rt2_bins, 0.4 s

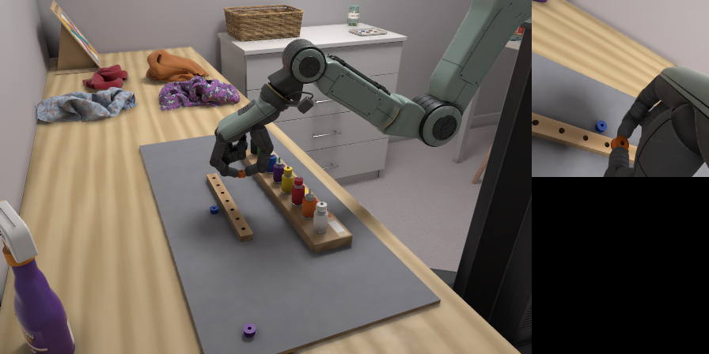R 680 -15 81, 3 5 -100, 98 -20 2, 4, tips 22 38 128, 24 70 130, 8 53 77, -13 51 68. Camera 866 746 512, -26 -83 -48, -95 30 0

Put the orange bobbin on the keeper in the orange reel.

0 78 177 153 127 129 148 254 128 128 128 128 128 128 128 128 128 128 128 128
